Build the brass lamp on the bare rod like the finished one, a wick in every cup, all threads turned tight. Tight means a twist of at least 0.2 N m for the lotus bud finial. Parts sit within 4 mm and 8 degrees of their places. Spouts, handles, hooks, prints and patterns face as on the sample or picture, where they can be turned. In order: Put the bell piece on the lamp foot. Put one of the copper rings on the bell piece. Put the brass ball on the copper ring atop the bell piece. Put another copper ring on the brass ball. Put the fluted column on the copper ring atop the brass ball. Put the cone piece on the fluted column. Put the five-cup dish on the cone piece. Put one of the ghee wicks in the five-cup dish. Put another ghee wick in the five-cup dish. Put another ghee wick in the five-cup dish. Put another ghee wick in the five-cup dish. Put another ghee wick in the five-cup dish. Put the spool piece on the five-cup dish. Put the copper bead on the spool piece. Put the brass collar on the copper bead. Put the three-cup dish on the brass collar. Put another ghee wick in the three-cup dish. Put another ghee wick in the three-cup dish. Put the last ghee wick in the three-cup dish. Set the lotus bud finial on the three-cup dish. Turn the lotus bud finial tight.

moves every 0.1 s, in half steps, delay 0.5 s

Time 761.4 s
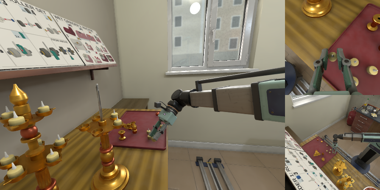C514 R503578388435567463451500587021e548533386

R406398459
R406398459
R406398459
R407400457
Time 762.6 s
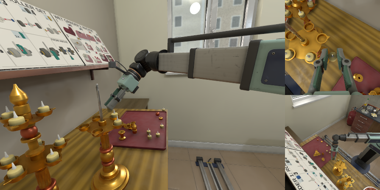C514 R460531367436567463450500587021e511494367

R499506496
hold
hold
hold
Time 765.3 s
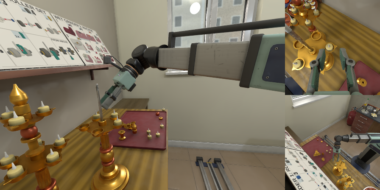C514 R463529366435567464452500588034e517493369

R580572585502506500500
R580572585502506500500
R580572585502506500500
R582574585500508500500
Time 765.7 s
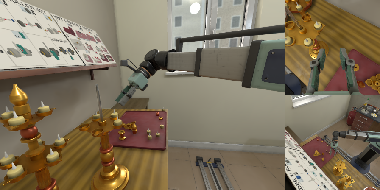C514 R475535381433567467455500589034e528500381

R582574585500508500500
R583574587500508498500
R583574587500508498500
R583574587
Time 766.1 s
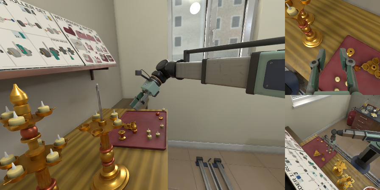C514 R488547395432567469459500591034e540510392

R582574585502506500500
R578570582502506500500
R569564574
R559556564
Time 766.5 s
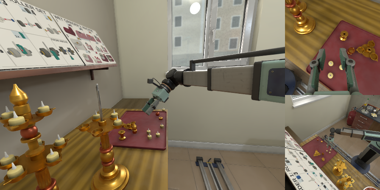C514 R502559410431567472463500593034e552520404

R541542543
R525530527
R511516512
hold
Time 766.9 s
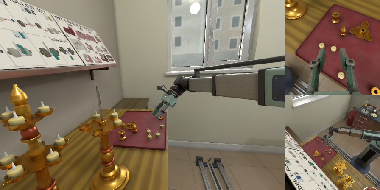C514 R515571423430567475466500594034e563530415

hold
hold
R500508500
R500518500
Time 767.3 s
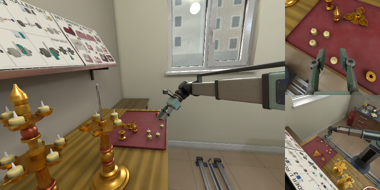C514 R521577430430567475466500594034e567535421

R500534500
R498544500
R498546500
R498542500
R500530500
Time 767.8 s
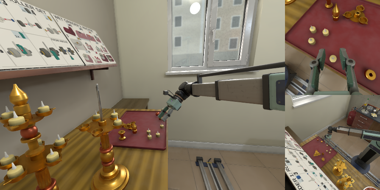C514 R521578431430567475466500594034e567536421

R500520500
hold
hold
hold
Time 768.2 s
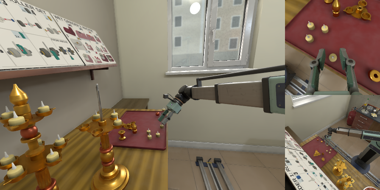C514 R521585431430567475466500594034e567542421

R500500500500500500485
hold
hold
hold
